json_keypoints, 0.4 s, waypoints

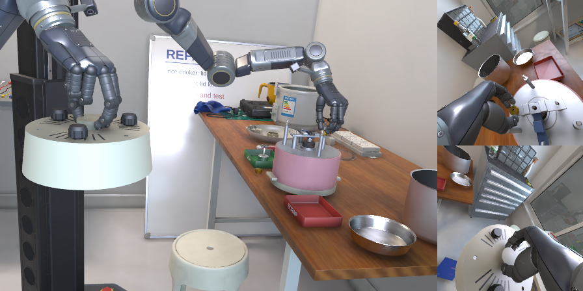R 408 -267 306, 0 0 -100, 99 15 0, 32, tips 14 23 124, 24 69 125, 6 71 125, -10 43 56, -22 42 51. L 510 528 193, -1 0 -100, -92 40 1, 21, tips 15 -29 124, 24 -65 126, 6 -65 125, -10 -41 63, -22 -40 56. Base. Camera 927 -674 460, -53 80 -28, 81 58 9
{"right": {"points": [408.7, -267.1, 426.1, 382.8, -270.9, 306.1, 434.1, -263.4, 306.0], "thumb": [14.2, 23.3, 124.2], "index": [23.7, 69.4, 125.1], "middle": [5.9, 70.9, 125.2], "ring": [-10.0, 43.0, 55.7], "little": [-21.8, 41.6, 50.9]}, "left": {"points": [512.1, 527.7, 312.8, 491.3, 536.0, 193.1, 529.3, 519.4, 192.6], "thumb": [15.0, -28.7, 124.3], "index": [23.6, -65.4, 125.5], "middle": [5.9, -64.8, 125.3], "ring": [-9.9, -40.5, 62.9], "little": [-21.6, -39.7, 56.5]}, "base": [0.0, 0.0, 0.000]}

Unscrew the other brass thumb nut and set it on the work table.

{"right": {"points": [408.6, -267.2, 426.5, 390.2, -269.8, 306.6, 426.5, -264.5, 306.5], "thumb": [16.9, 50.4, 116.1], "index": [21.8, 55.6, 121.2], "middle": [6.1, 57.6, 120.5], "ring": [-10.4, 42.6, 55.7], "little": [-21.1, 40.7, 51.6]}, "left": {"points": [510.4, 527.9, 306.8, 497.0, 543.8, 186.8, 524.1, 512.3, 186.8], "thumb": [15.2, -28.6, 124.3], "index": [23.4, -65.6, 125.5], "middle": [5.9, -64.9, 125.3], "ring": [-9.9, -40.5, 64.9], "little": [-21.7, -40.2, 57.8]}, "base": [-0.1, 0.0, 0.000]}
